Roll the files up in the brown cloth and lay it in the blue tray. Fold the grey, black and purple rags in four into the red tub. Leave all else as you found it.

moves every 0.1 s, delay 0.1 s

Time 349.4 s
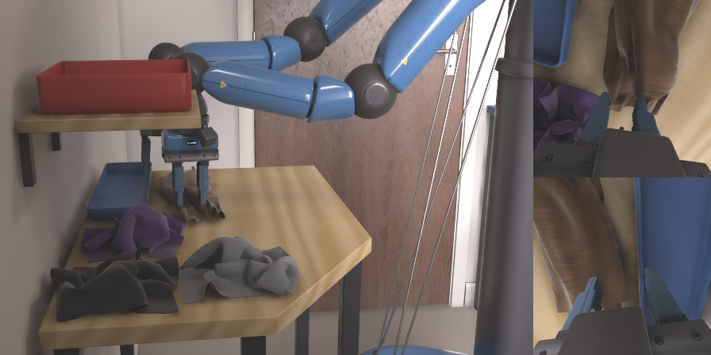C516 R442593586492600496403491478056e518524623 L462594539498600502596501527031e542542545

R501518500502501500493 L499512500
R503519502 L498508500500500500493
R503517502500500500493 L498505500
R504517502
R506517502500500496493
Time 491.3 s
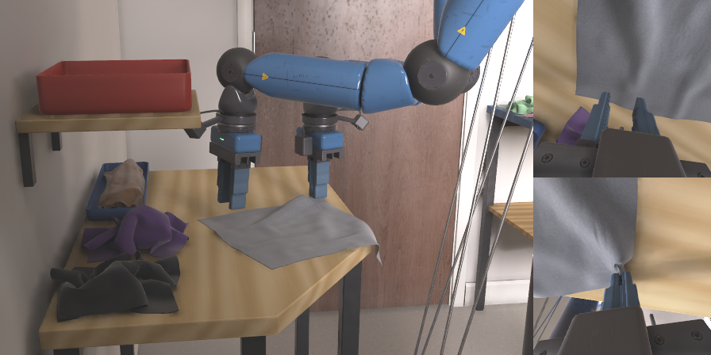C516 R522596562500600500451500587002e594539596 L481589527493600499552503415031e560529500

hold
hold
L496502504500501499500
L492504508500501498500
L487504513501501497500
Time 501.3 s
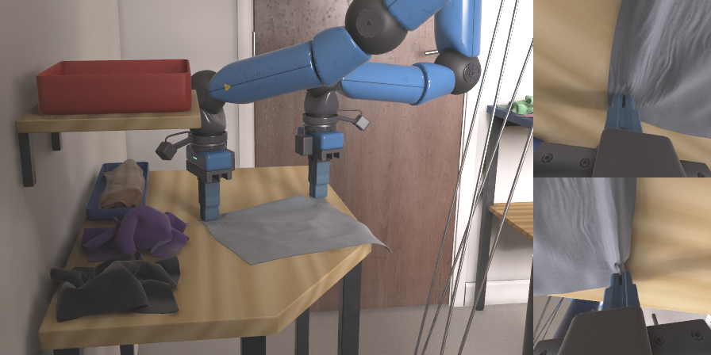C516 R522596563499600501454498589002e595539596 L470600540499600502547502412002e539511510

R501499504504507502500 L498491510503508502500
R501498505503507502500 L498492511504508502500
R501497507502507502500 L498493513505507502500
R501496508502506502500 L497493515506506502500
R501495509501505502500 L496493517507505502500
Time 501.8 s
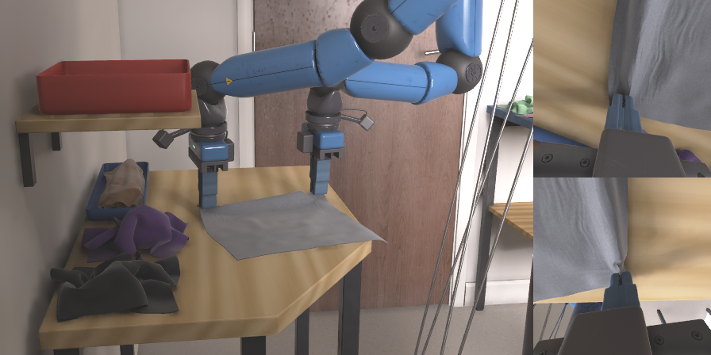C516 R522595566496600507466492594002e596539597 L469595547496599510534511407002e541513510

R501494510500505502500 L496493518508505502500
R501493511500505503500 L496493519508505502500
R502493511500505503500 L497492520508505503500
R501492511500504503500 L497492520508505503500
R501490510501504503500 L497491519507505502500
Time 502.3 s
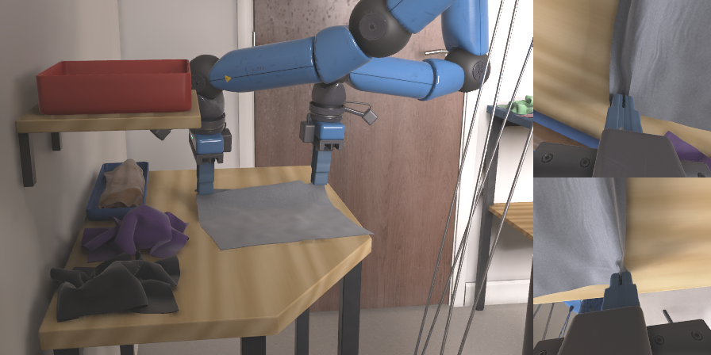C516 R523592571492599508475490596002e600538598 L467591557494597525524526406002e541512511

R501487509501504504500 L497487517507505502500
R500484508502504505500 L497483516506504501500
R501482504502503505500 L499481510505503501500
R502481498503502505500 L500480503504503501500
R503480492503501505500 L501481495504501501500
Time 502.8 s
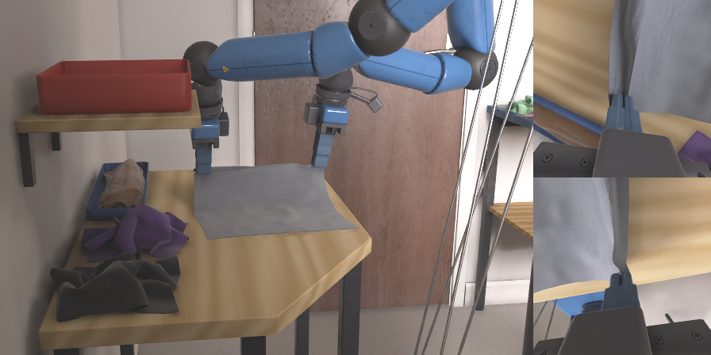C516 R523583575484598511483486597002e605537600 L466583565494593536516537408002e541512512

R502481488504500504500 L502481489503500500500
R502484488503500503500 L502484487502500500500
R502488490502500502500 L501488490
R501494495 L501494495501500500500
hold
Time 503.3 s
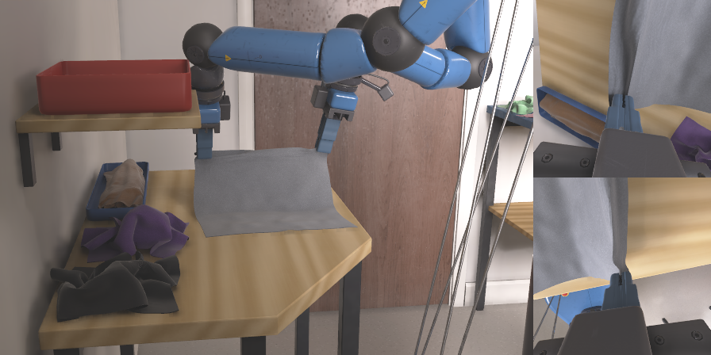C516 R524575569478596517484480597002e603537602 L467575560493591540515541410002e545517507

hold
hold
L500500500
R501501498 L500501497499500501500
R502503494 L501503493499499502500
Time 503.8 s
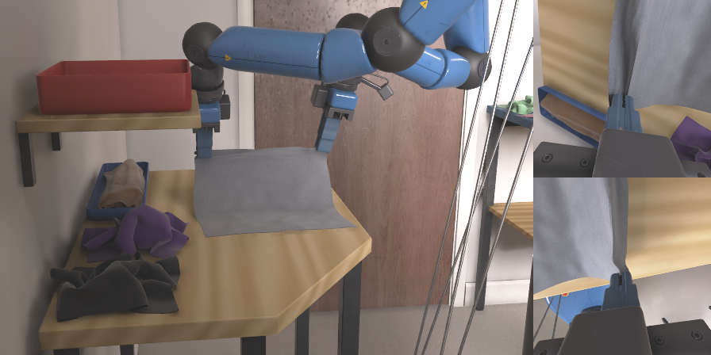C516 R524575569478596517484480597002e602537602 L467574560493591540515541410002e545517507

R503505487500499501500 L503505487498498504500
R504507481499499502500 L504507481497497507500
R505509478 L505509478496497508500
R506510478498499501500 L505510477496497507500
R505511479 L505512478497497506500
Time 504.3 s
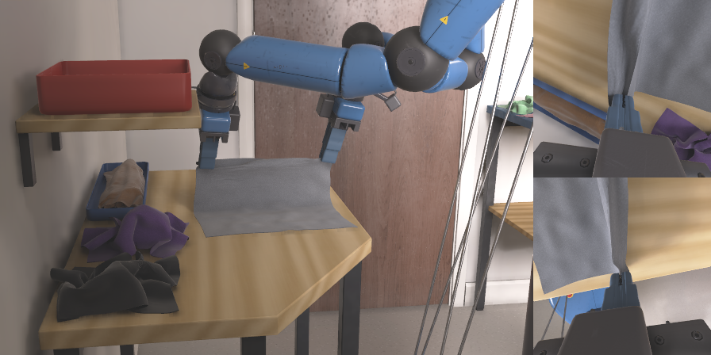C516 R526579560476596516483480597002e600538603 L469578551482592535515537408002e553524503

R504513481 L504514480498497505500
R504515482499500500500 L503515481499497505500
R504515483 L503515482499498504500
R504514483499499500500 L504515483500498504500
R504514482 L504515482
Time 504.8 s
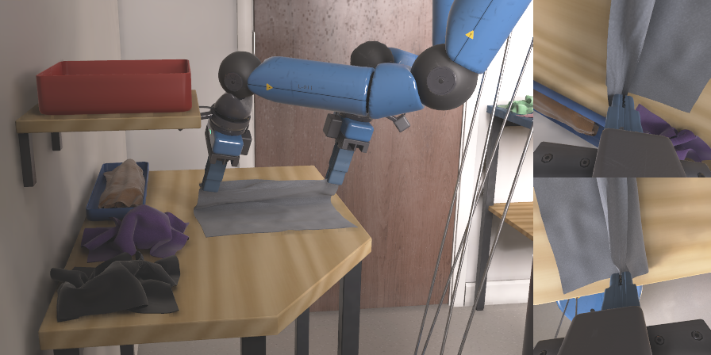C516 R528586550475596514483482597002e596538602 L471586540472591531517536408002e563530497

R504515482 L504515481501499503500
R504515481499500500500 L503515481502499503500
R504512483 L502512483503499502500
R503509487 L502509487
R502505493 L501505493501500501500
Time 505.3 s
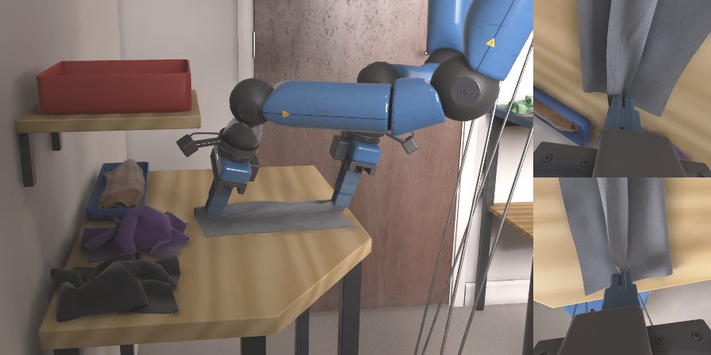C516 R530594540474596513482482597002e591539599 L473594530468589533517540410002e569533492

R501502498 L501502497
hold
hold
R501503499 L500503500
R501506498500500500510 L500506498500500500510
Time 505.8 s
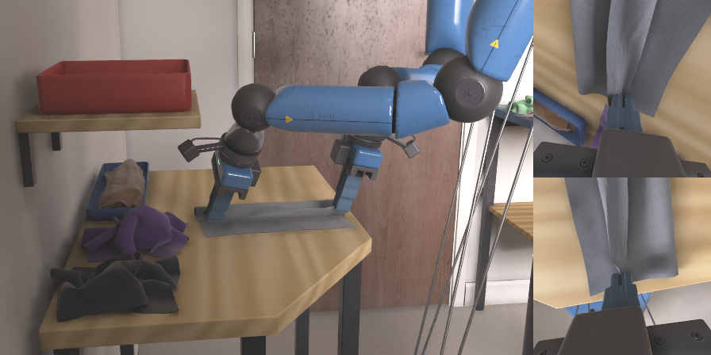C516 R530595539474596512482483597002e590539598 L473595528467588534517541410002e570534492

R500505497 L500505497
R500502497500500499520 L500503497500500500520
R501500498 L500501498
R501499498500500500512 L501500498500500500520
R501498497 L501498497
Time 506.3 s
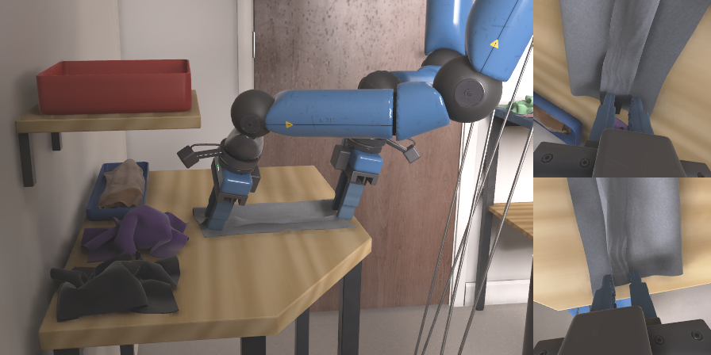C516 R531597538475596512482483597026e590539597 L473597527467588534517541410026e570534491

R500497496 L501498496
R500495495 L501495495
R501494495 L501493495
R501496497
R500498499500500500503 L500499499500500500503
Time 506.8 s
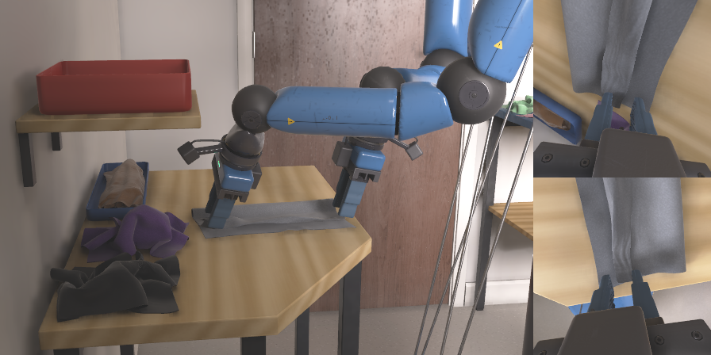C516 R531595535475596512482483597026e589539596 L473595525467588534517541410026e571534490

L500500500
hold
hold
hold
hold
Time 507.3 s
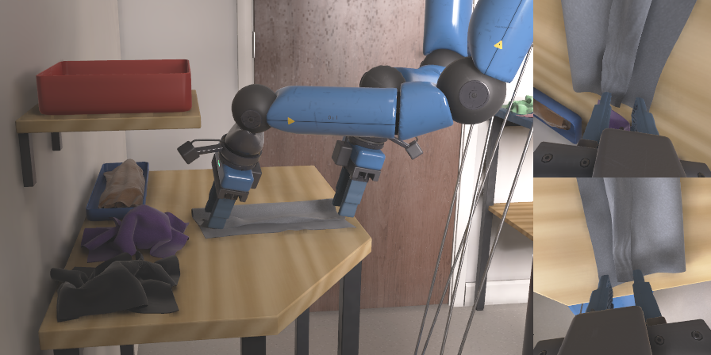C516 R531595535475596512482483597029e589539596 L473595525468588534517541410029e571534490

hold
R498493502499498499500 L502493498498498499500
R496487504499495498503 L504487495495495497500
R493488507499492498500 L507487495495492495500
R491491511499488498500 L508491496496490493503
R489494513499486497500 L509494497496488491500
